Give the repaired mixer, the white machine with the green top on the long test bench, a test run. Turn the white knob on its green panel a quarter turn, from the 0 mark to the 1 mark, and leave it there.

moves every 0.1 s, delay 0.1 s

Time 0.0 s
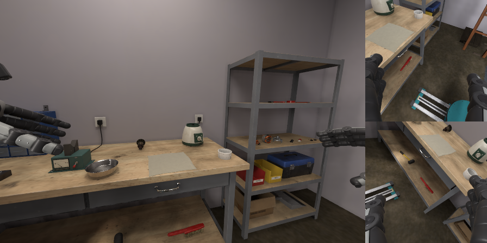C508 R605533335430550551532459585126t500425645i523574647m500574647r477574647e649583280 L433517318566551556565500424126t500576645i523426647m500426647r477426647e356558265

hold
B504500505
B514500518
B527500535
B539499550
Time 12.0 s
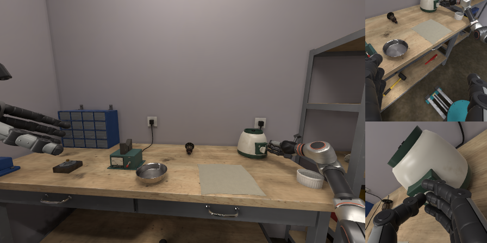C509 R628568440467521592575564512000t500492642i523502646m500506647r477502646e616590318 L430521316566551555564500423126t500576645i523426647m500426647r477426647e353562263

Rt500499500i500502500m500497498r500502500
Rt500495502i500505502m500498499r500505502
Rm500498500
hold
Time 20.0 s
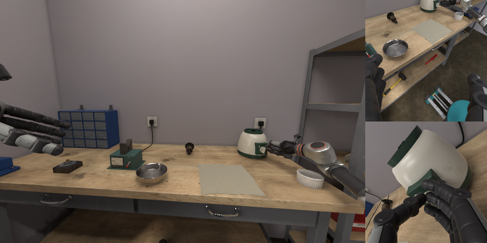C509 R628568440467521592575565512000t500492642i523502645m500506647r477502645e629578308 L430521316566551555564500423126t500576645i523426647m500426647r477426647e353562263

Rt500498501i500503501m500497499r500503501
Rt500496501i500505502m500498499r500505502
Rt500496501m500498499
hold
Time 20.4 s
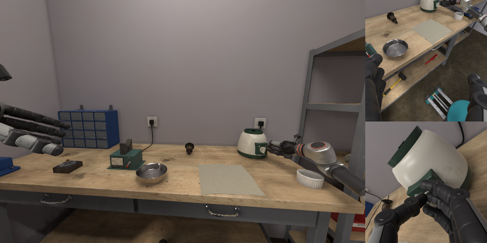C509 R628568440467521592575564512000t500492642i523501645m500507647r477501645e630577307 L430521316566551555564500423126t500576645i523426647m500426647r477426647e353562263

Rt500500501
Rt500506498i500497499m500495498r500497499
R500500499500500499500t500508497m500494498
R501500495499501493500t500500499i500504500m500501499r500504500
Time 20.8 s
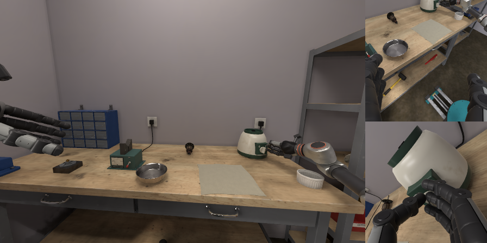C509 R628568440467521592576564512000t500492642i523502645m500506647r477502645e630577307 L430521316566551555564500423126t500576645i523426647m500426647r477426647e353562263

R501500491499502487500t500487501i500517501m500513500r500517501
R500499489499502484500t500479502i500521501m500519500r500521501
R499502489498502483500i500519501m500518500r500519501
R497505490498502483500t500487502i500513501r500513501
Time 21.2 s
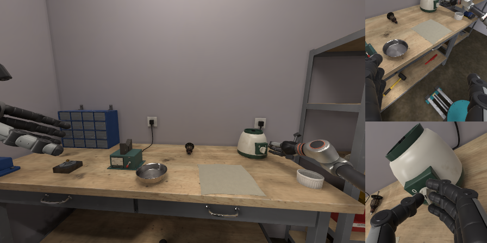C509 R628568436473527592586551510013t500485643i523513646m500515647r477513646e634574303 L430521316566551555564500423126t500576645i523426647m500426647r477426647e353562263

R496506492498501484500t500494501
R497506495499501487500
R497505498499501491500t500500501m500500499
R499502500m500499500
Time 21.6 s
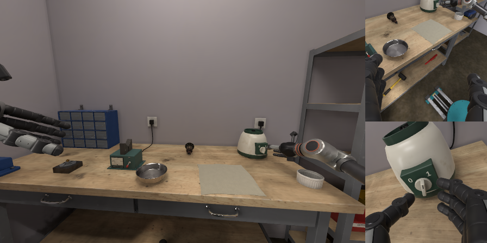C509 R627571433483534592595529506036t500473644i523525647m500526647r477525647e637571298 L430521316566551555564500423126t500576645i523426647m500426647r477426647e353562263

hold
hold
R500500500500500499500
hold
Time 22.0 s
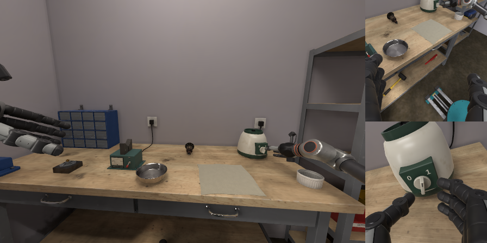C509 R627571433485536592596526506035t500473645i523525647m500525647r477525647e637570298 L430521316566551555564500423126t500576645i523426647m500426647r477426647e353562263

hold
hold
hold
R499500500
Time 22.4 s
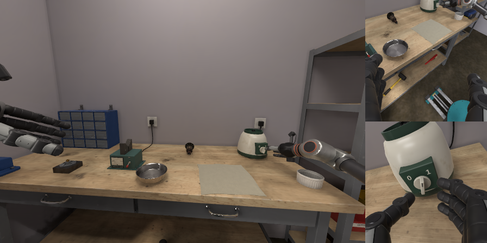C509 R627571433485536592597525506034t500473645i523525647m500525647r477525647e637570298 L430521316566551555564500423126t500576645i523426647m500426647r477426647e353562263

R499500501
hold
hold
hold
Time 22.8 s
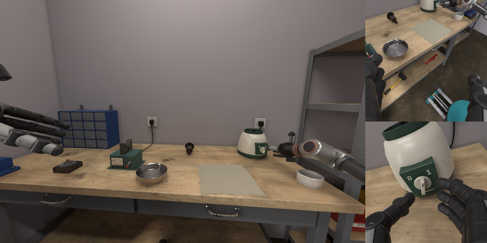C509 R627571433485536592597525506034t500473645i523525647m500525647r477525647e637570299 L430521316566551555564500423126t500576645i523426647m500426647r477426647e353562263

hold
hold
hold
hold
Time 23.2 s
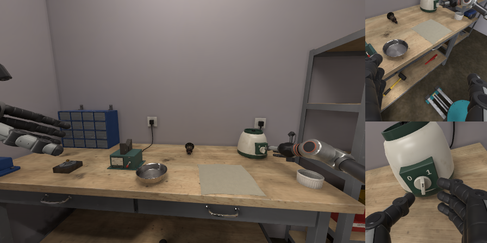C509 R627571433485536592597525506034t500473645i523525647m500525647r477525647e637570299 L430521316566551555564500423126t500576645i523426647m500426647r477426647e353562263

hold
hold
hold
hold
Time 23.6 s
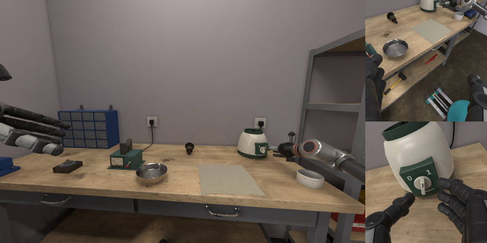C509 R627571433485536592597525506034t500473645i523525647m500525647r477525647e637570299 L430521316566551555564500423126t500576645i523426647m500426647r477426647e353562263

hold
hold
hold
hold
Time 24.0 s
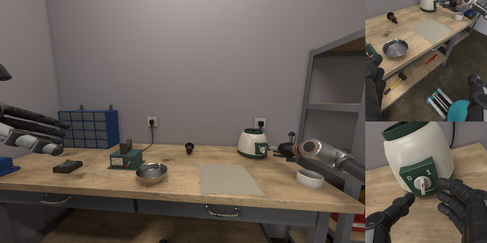C509 R627571433485536592597525506034t500473645i523525647m500525647r477525647e637570299 L430521316566551555564500423126t500576645i523426647m500426647r477426647e353562263

hold
hold
hold
hold
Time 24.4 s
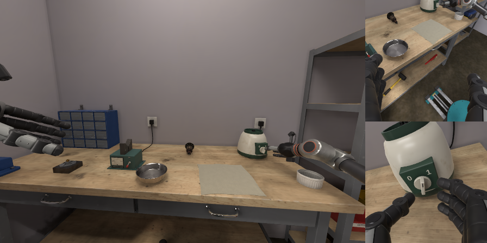C509 R627571433485536592597525506034t500473645i523525647m500525647r477525647e637570299 L430521316566551555564500423126t500576645i523426647m500426647r477426647e353562263

hold
hold
hold
hold
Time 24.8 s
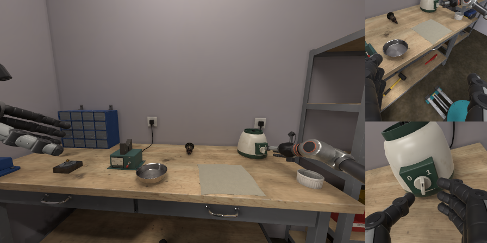C509 R627571433485536592597525506034t500473645i523525647m500525647r477525647e637570299 L430521316566551555564500423126t500576645i523426647m500426647r477426647e353562263

hold
hold
hold
hold
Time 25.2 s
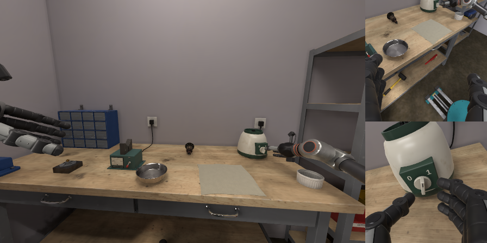C509 R627571433485536592597525506034t500473645i523525647m500525647r477525647e637570299 L430521316566551555564500423126t500576645i523426647m500426647r477426647e353562263

hold
hold
hold
hold
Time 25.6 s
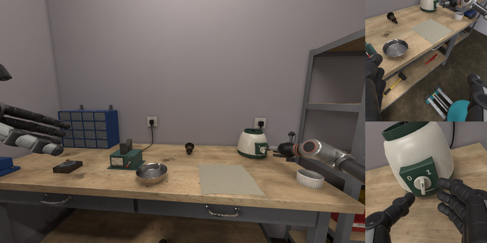C509 R627571433485536592597525506034t500473645i523525647m500525647r477525647e637570299 L430521316566551555564500423126t500576645i523426647m500426647r477426647e353562263

hold
hold
hold
hold
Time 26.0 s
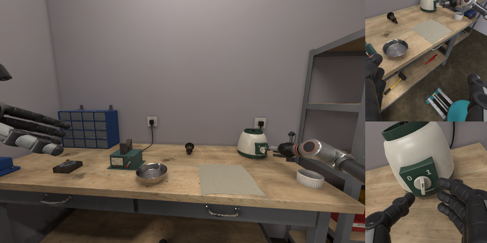C509 R627571433485536592597525506034t500473645i523525647m500525647r477525647e637570299 L430521316566551555564500423126t500576645i523426647m500426647r477426647e353562263

hold
hold
hold
hold
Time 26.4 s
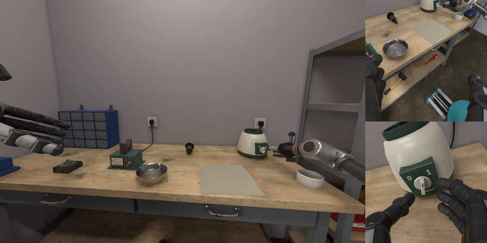C509 R627571433485536592597525506034t500473645i523525647m500525647r477525647e637570299 L430521316566551555564500423126t500576645i523426647m500426647r477426647e353562263

hold
hold
hold
hold
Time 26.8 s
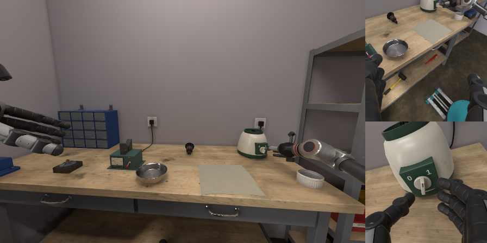C509 R627571433485536592597525506034t500473645i523525647m500525647r477525647e637570299 L430521316566551555564500423126t500576645i523426647m500426647r477426647e353562263

hold
hold
hold
hold
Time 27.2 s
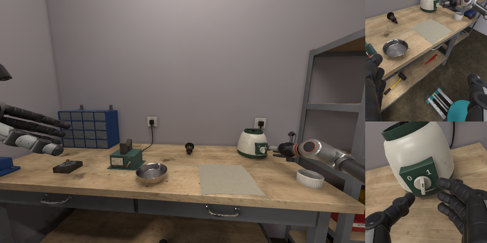C509 R627571433485536592597525506034t500473645i523525647m500525647r477525647e637570299 L430521316566551555564500423126t500576645i523426647m500426647r477426647e353562263

hold
hold
hold
hold
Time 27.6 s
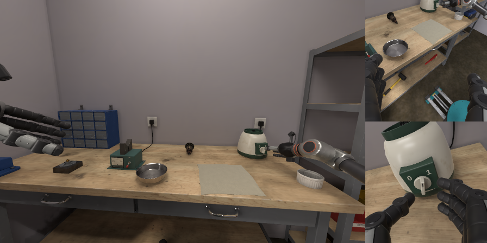C509 R627571433485536592597525506034t500473645i523525647m500525647r477525647e637570299 L430521316566551555564500423126t500576645i523426647m500426647r477426647e353562263

hold
hold
hold
hold
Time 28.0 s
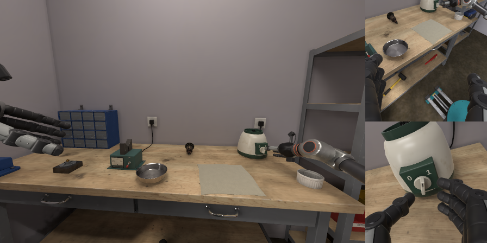C509 R627571433485536592597525506034t500473645i523525647m500525647r477525647e637570299 L430521316566551555564500423126t500576645i523426647m500426647r477426647e353562263

hold
hold
hold
hold
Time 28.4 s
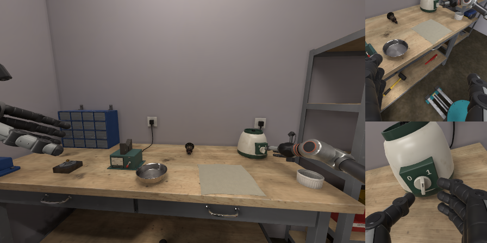C509 R627571433485536592597525506034t500473645i523525647m500525647r477525647e637570299 L430521316566551555564500423126t500576645i523426647m500426647r477426647e353562263

hold
hold
hold
hold
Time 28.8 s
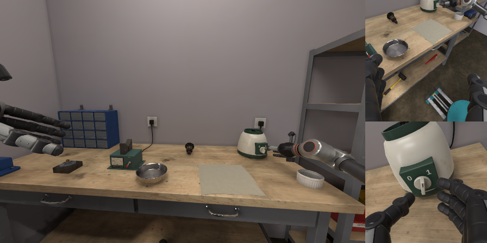C509 R627571433485536592597525506034t500473645i523525647m500525647r477525647e637570299 L430521316566551555564500423126t500576645i523426647m500426647r477426647e353562263

hold
hold
hold
hold
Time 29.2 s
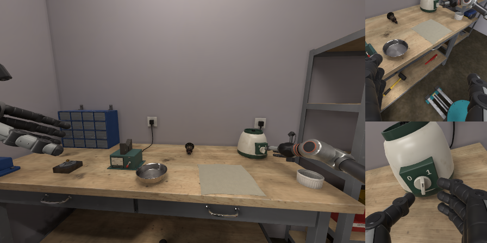C509 R627571433485536592597525506034t500473645i523525647m500525647r477525647e637570299 L430521316566551555564500423126t500576645i523426647m500426647r477426647e353562263

hold
hold
hold
hold
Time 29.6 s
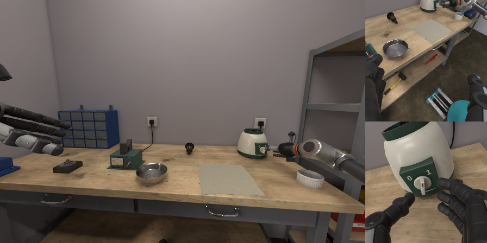C509 R627571433485536592597525506034t500473645i523525647m500525647r477525647e637570299 L430521316566551555564500423126t500576645i523426647m500426647r477426647e353562263

hold
hold
hold
hold
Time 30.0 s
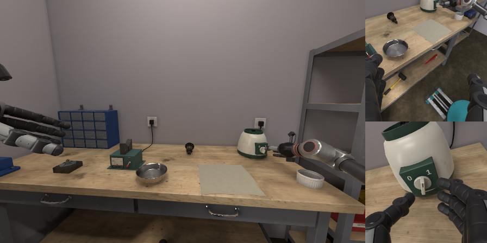C509 R627571433485536592597525506034t500473645i523525647m500525647r477525647e637570299 L430521316566551555564500423126t500576645i523426647m500426647r477426647e353562263

hold
hold
hold
hold
